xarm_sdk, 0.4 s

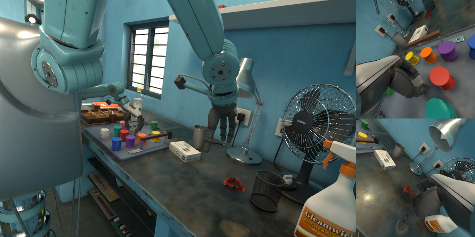R 302 -500 206, 0 0 -100, 100 0 0, 96, tips 15 -12 123, 21 106 124, 4 106 125. L 471 31 48, 0 0 -100, -58 82 0, 28, tips 15 -24 124, 22 -67 125, 4 -67 125. Base. Camera -135 -672 376, 79 56 -25, 60 -79 13
right.set_servo_cartesian([302.0, -500.3, 205.8, -180.0, 0.0, 90.0])
right.set_gripper_position(850)
right.move_thumb(15.0, -11.9, 123.1)
right.move_index(21.2, 105.6, 124.3)
right.move_middle(4.1, 106.2, 125.3)
left.set_servo_cartesian([470.9, 31.2, 47.6, -179.9, 0.2, -144.9])
left.set_gripper_position(247)
left.move_thumb(15.4, -24.2, 124.4)
left.move_index(21.5, -66.8, 125.4)
left.move_middle(4.4, -67.4, 125.2)
base.move(0.0, 0.0, 0.0)

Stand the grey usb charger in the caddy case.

left.set_servo_cartesian([470.8, 31.2, 50.7, -179.9, 0.2, -144.9])
left.set_gripper_position(88)
left.move_thumb(17.1, -48.0, 116.4)
left.move_index(20.8, -51.6, 120.2)
left.move_middle(4.4, -60.6, 122.2)
base.move(0.0, 0.2, 0.0)
